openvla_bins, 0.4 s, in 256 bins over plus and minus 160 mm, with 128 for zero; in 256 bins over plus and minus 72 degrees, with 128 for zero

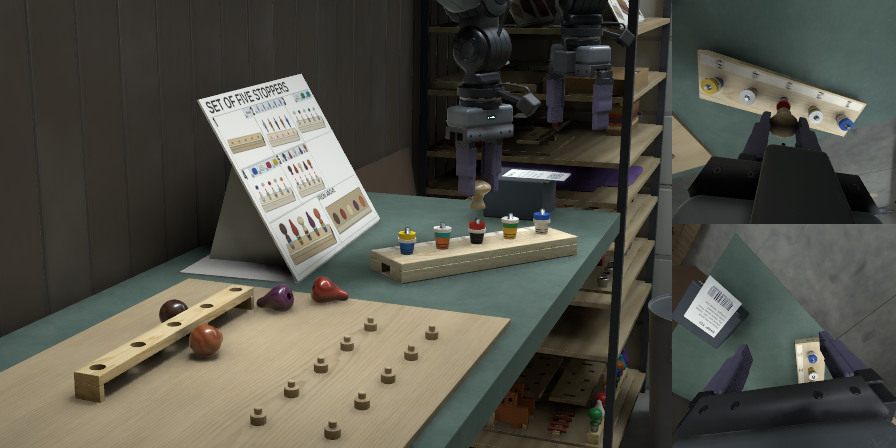R 407 -178 1750, 1 97 23, 53 19 -82, 94. L 219 -60 1595, 1 97 23, 82 -14 56, 38. Base. Camera 439, -1 -97 -23

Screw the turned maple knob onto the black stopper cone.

128 128 128 128 128 128 255 129 142 132 128 128 129 0 128 128 128
